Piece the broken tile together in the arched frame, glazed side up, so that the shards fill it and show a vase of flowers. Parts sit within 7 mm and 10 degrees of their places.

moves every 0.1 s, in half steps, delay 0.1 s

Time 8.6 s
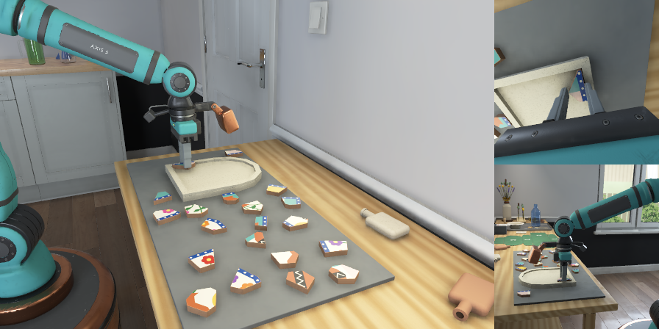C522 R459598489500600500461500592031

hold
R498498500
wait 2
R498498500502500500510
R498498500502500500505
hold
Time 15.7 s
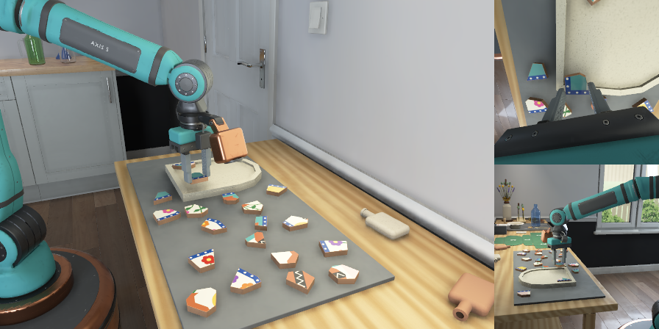C522 R472593454500600501576499565042

hold
hold
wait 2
R498496500500502500500
hold
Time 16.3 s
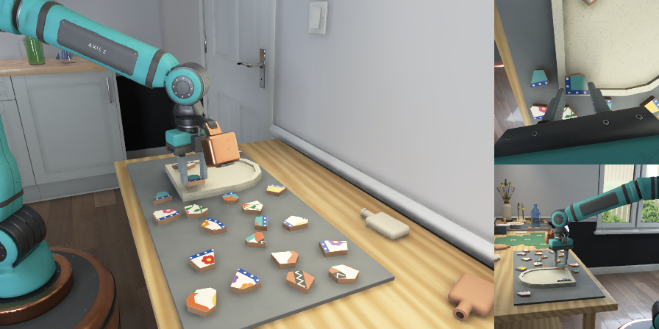C522 R470594454500600501580500561042

hold
hold
R498502502
R498506502
R498510502498502500500
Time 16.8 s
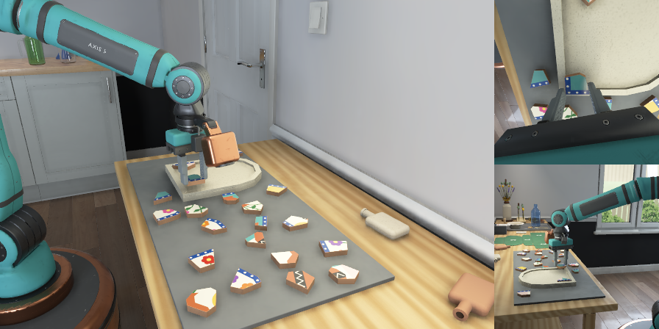C522 R470594454500600501580500560042

R496512502
R496514500
R496514498
R498510498
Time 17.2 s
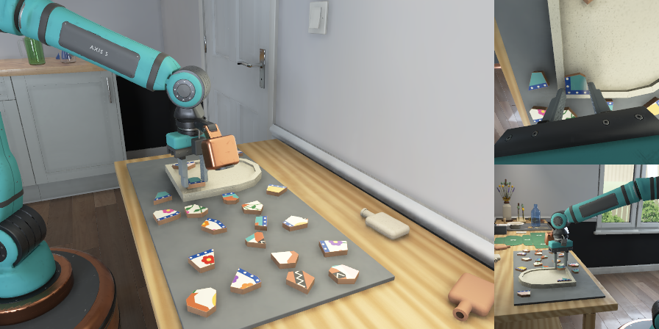C522 R470596455500600500581500559042

R498506498
R498502500
hold
hold
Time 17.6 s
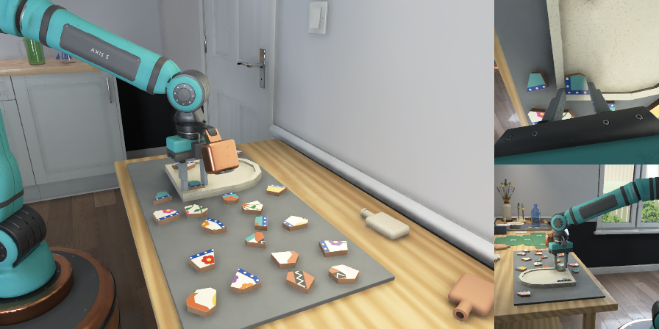C522 R470598454500600500581500559042

hold
R498496500502500500510
R498496500502500500505
R498490500
R500482498500498500500
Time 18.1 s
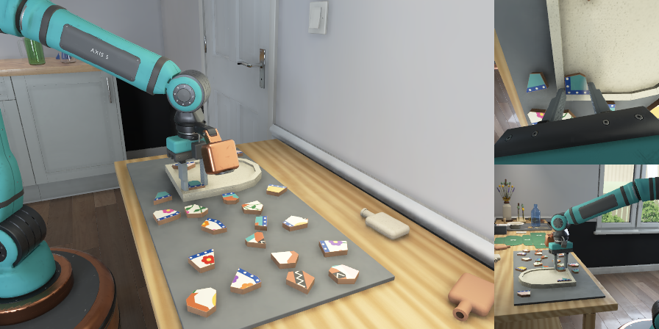C522 R470598455500600501581500559042

R510470492500496498500
R523464483500492500500
R547464468500486500500
R572470453500478500508
